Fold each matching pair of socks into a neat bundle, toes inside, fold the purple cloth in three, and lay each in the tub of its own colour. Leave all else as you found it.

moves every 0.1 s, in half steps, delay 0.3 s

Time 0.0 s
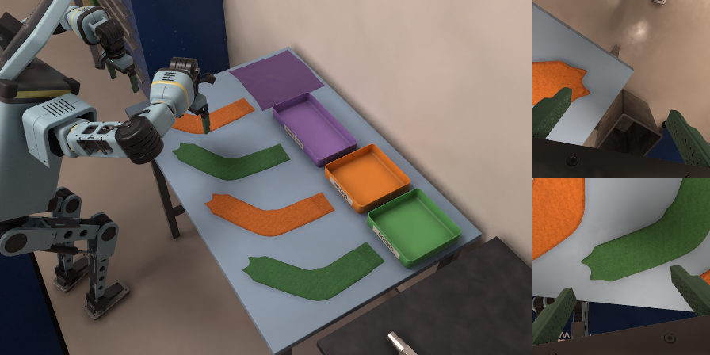C549 R429800567499600500577501436110e409742492 L361807627500600500424500564110e300766673

hold
B500499500
B501496499
B503491497
B505486496
B506482495
B507479494
B508475493
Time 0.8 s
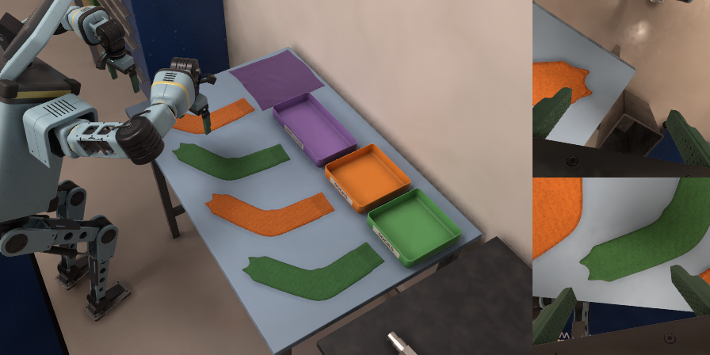C549 R430800565499600500577500436110e411742491 L363807626500600500424500565110e302766672

B508472492
B509469491
B510467491
B511465490
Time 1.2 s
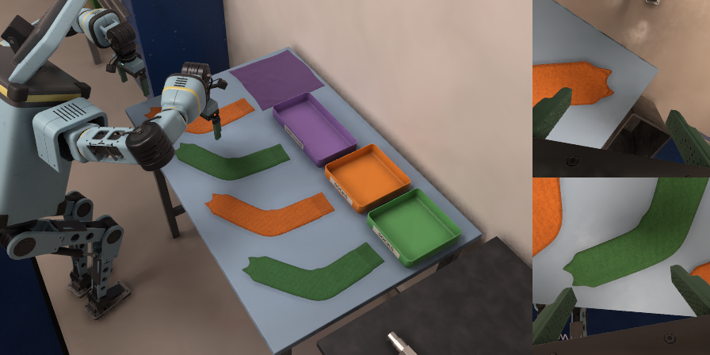C549 R441800558499600500575500434110e421742483 L375807620500600500425500566110e317766666

B512464490
B512463489
B512463489
B511463489
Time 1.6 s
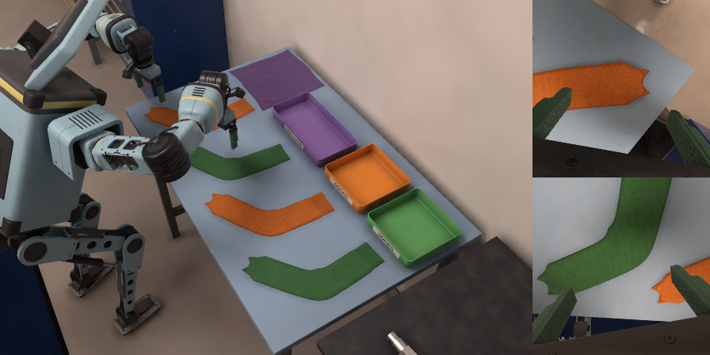C549 R456800547499600500573501432110e434742472 L391807611500600500427500569110e335766659

B511464490
B511465490
B510467491
B509469491
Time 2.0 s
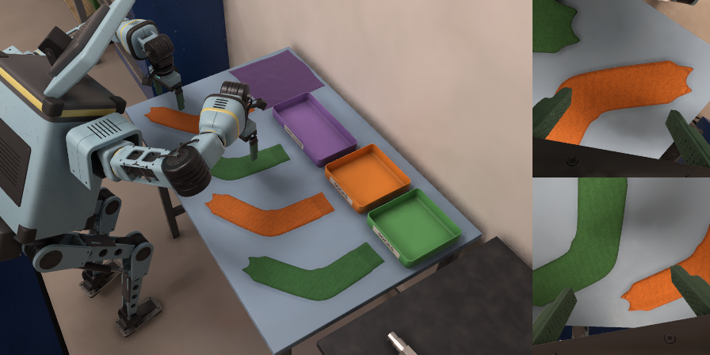C549 R471800535499600500571501430110e446742461 L409807600500600500430500571110e354766650

B509472492
B508476493
B507479494
B506483495
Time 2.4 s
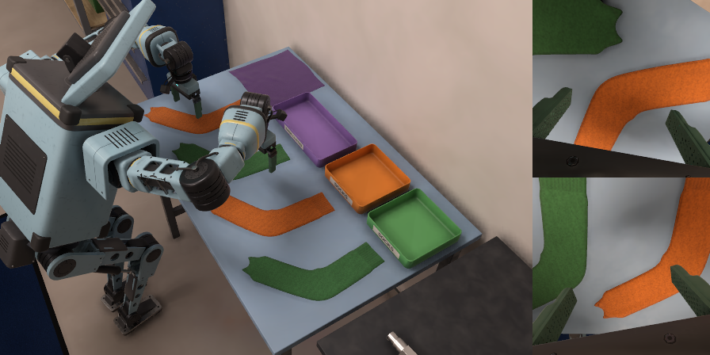C549 R484800523499600500569501428110e457742451 L424807591500600500432500573110e370766643

B504487496
B502491498
B501495499
hold
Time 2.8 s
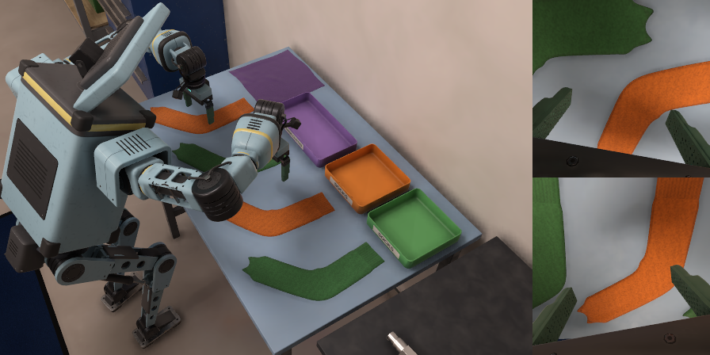C549 R492800516499600500568501426110e463742445 L433807585500600500433500574110e379766638

hold
hold
hold
hold
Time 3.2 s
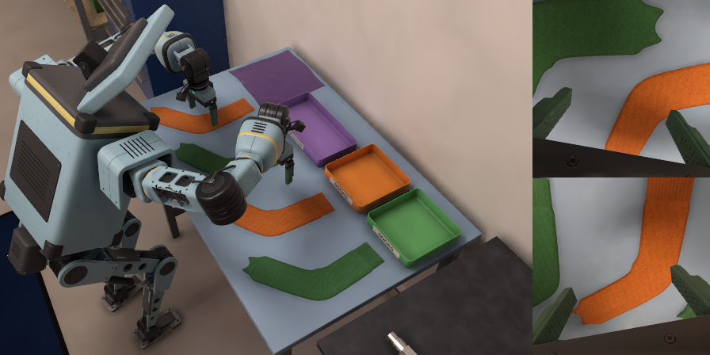C549 R494800515499600500568501426110e464742444 L435807584500600500433500574110e381766637

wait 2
R502500496500502500500
R501500494502504501500
R503500490502506501500
R504500488502506501500e495506488
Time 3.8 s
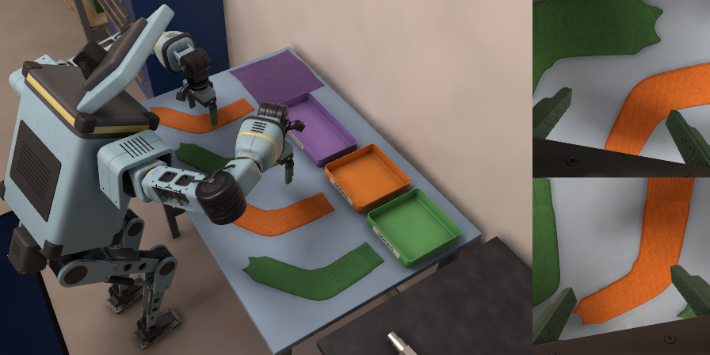C549 R494800515499600500568501426110e464742444 L435807584500600500433500574110e381766638

R503500486504508502500e491506486
R504500484504508502500e491512482
R505502482504510502500e493516483
R503502481504512502500e492518480
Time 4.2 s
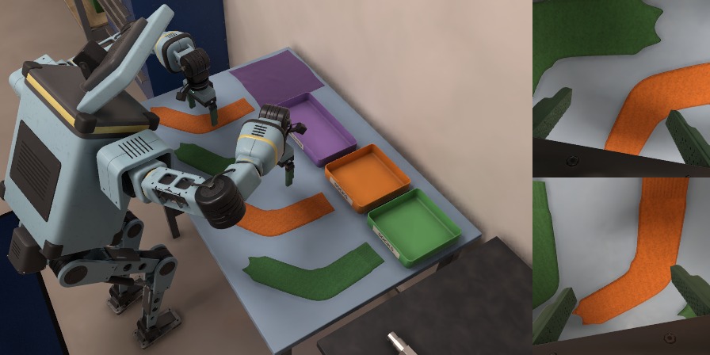C549 R495800513498600502564502423110e463744441 L435807584500600500433500574110e381766638

R502504483505512503500e492522480
R502506483506512505500e492524480
R500508482506512505500
R500510487506512505500
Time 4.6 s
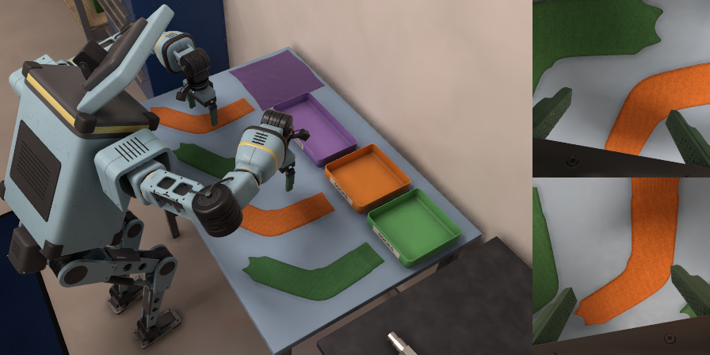C549 R495800509497600505557506418110e461748437 L435807584500600500433500574110e381766638

R498512490506512505500
R497512494505510507500
R496512498507508508500e500534491
R496514503507508508500e504544493
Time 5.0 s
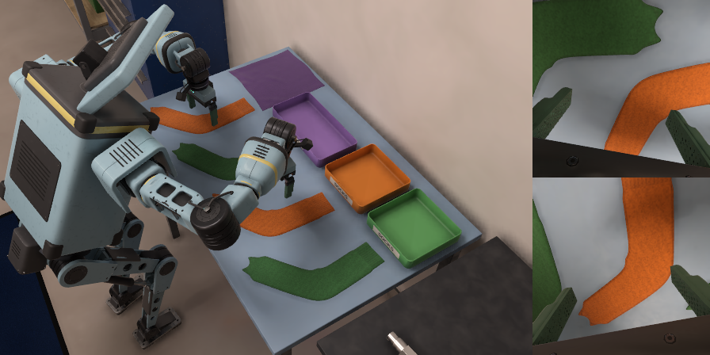C549 R495802505494599511549512414110e460756433 L435807584500600500433500574110e381766638

R495514509507508508500e509546500
R493514514507506508500e510542503
R492514520507504508500e512538506
R491512527505502507500
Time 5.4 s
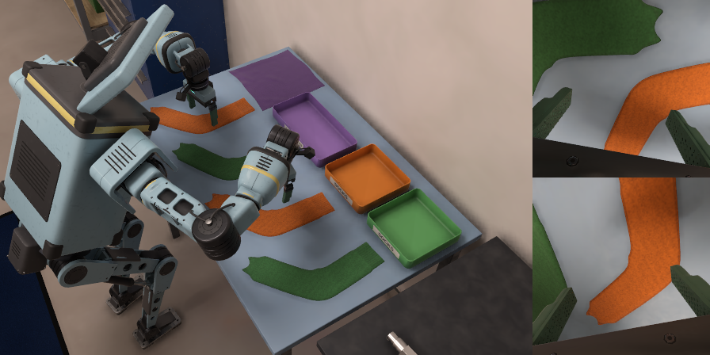C549 R495805505489598516543520412110e461765432 L435807584500600500433500574110e381766638

R491510531503500506500
R490506536503498506500e521534525 Le502500501
R490502537503498506500e523524525
R490498540502496505500e526516532
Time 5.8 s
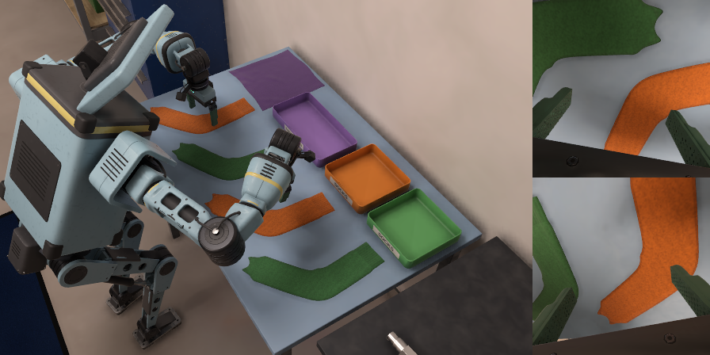C549 R493808510483596521539526412110e464774435 L435807584500600500433500574110e381766637

R488498541501494503500e526516536
R489492544500494500500e527510539
R487492543497494501500e525506538
R489486542496494498500e527498543
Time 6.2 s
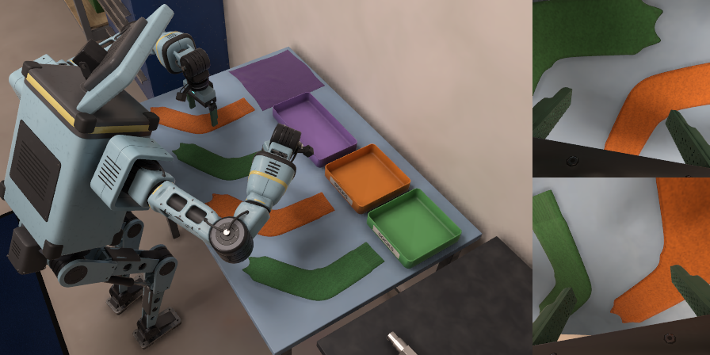C549 R490808519479595522540529413110e470778441 L435807584500600500433500574110e381766637

R490484540496494495500e525492542
R490482537494492495500e523488542
R490480536494492495500e522482541
R490480533495494493500e518480539
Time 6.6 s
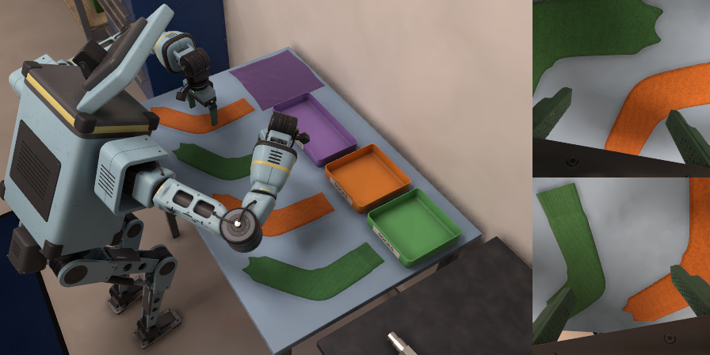C549 R488806528479596519544527414110e475778450 L435807584500600500433500574110e381766637

R491480529493496492500e516478535
R493478526493496492500e513474532
R495478522492496489500e512474533
R494478520492496489500e510472528
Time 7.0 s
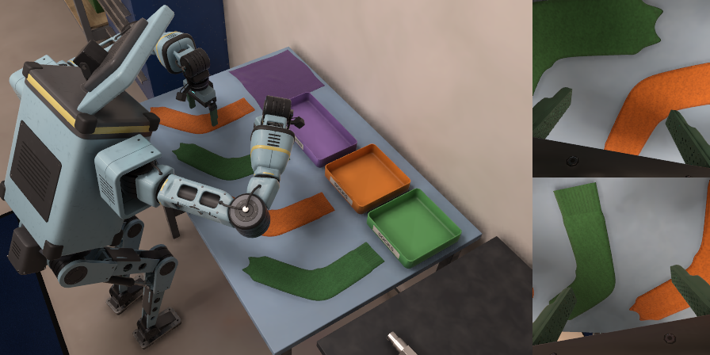C549 R486802536483598513550520416110e480774459 L435807584500600500433500574110e381766637

R495480518494498490500e508472524
R497480514494498490500e501474523
R498482512493498492500e503474520
R498486508495498493500e502478514
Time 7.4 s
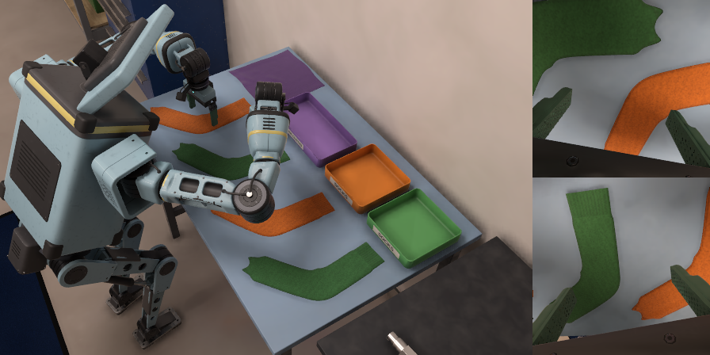C549 R485797540490599507553511416110e482768465 L435807584500600500433500574110e381766637

R498486508495500493500e502482514
R499488506497500494500e501484512
R500490504497500496500e500484509
R499492502497500496500
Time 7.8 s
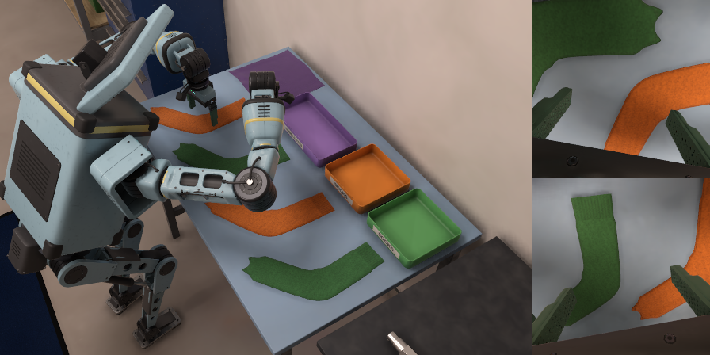C549 R484793543496600502555504416110e482763469 L435807584500600500433500574110e381766637

R499496502
hold
hold
R500500504500500500494 L496500503500500500494
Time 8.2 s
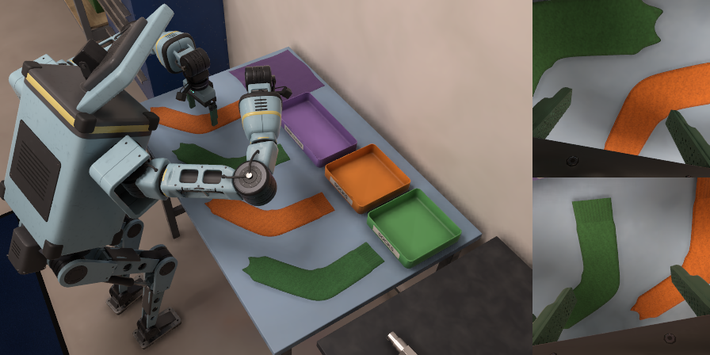C549 R484791544500600500555500416110e482760471 L435807584500600500433500574110e381766637

R491506531500504500500 L484502514500506500500
R479514561500510500491 L467504528500514500491
R471520582500514500500 L455504540500518500500
R467524593501514498491 L448506543500518500492
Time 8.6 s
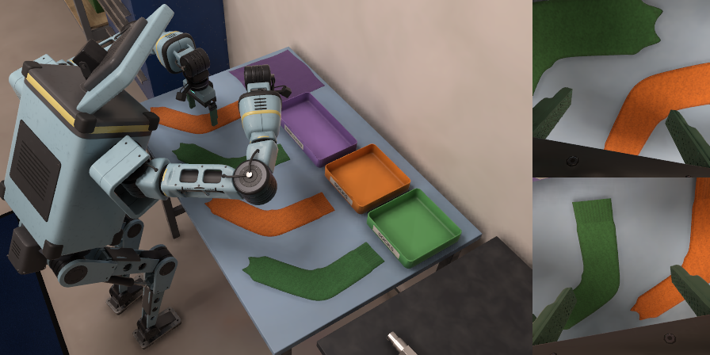C549 R484791545500600500554500416104e483760473 L434807584500600500434500575104e379766639

R468524596501514498500e502492591 L447506542500520500500e446500547
R468522596500514500492e496490590 L447506542499520502491e441480544
R465522597502516501500e490496592 L446506544499520502500e439480540
R465524597502516501491e486504592 L447504545500520500492e440496537
